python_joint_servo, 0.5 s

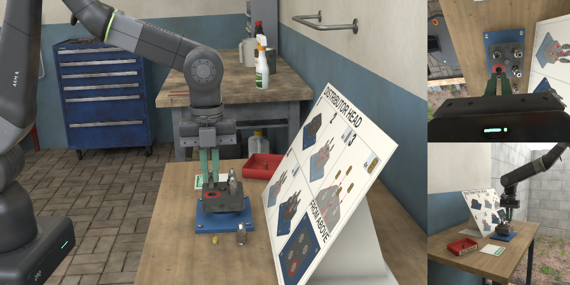R joints -9 31 84 0 65 -90, 550 13 105, 0 0 -100, 99 16 0, 9. Torso joints 399. Base. Camera 713 -873 475, -16 94 -31, 99 15 -5
arm.servo_j([-0.159, 0.535, 1.463, 0.001, 1.138, -1.570])
arm.gripper.move(0.009)
torso.move(0.399)
base.move(0.000, 0.000, 0.000)

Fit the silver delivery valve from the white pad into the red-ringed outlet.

arm.servo_j([-0.161, 0.550, 1.479, -0.001, 1.104, -1.567])
arm.gripper.move(0.000)
